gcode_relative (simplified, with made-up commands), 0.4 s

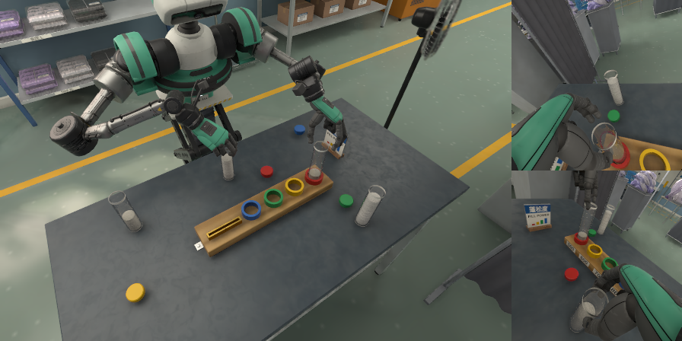R 408 -70 146, -12 25 -96, 90 43 0, 38, tips 15 19 124, 23 73 125, 6 72 125, -10 40 64, -21 39 58. L 600 170 203, 18 -22 -96, -81 -59 -1, 56, tips 15 -11 124, 24 -82 126, 6 -82 126, -10 -43 58, -22 -41 52. Base. Camera 1017 -330 786, -56 35 -75, 53 85 0

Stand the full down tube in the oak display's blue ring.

T1 G91 G1 X9.6 Y2.4 Z31.2 A0.0 B0.0 C-4.7 S22.5
T1 M100 (thumb) 0.1 4.2 -1.0
T1 M100 (index) -0.3 -3.2 -0.6
T1 M100 (middle) 0.0 -2.5 -0.6
T1 M100 (ring) 0.1 -0.1 -2.4
T1 M100 (little) 0.2 0.7 -2.5
T2 G91 G1 X64.4 Y9.6 Z22.7 A-3.2 B-2.2 C0.0 S61.5
T2 M100 (ring) 0.1 2.7 4.2
T2 M100 (little) 0.5 0.8 4.7
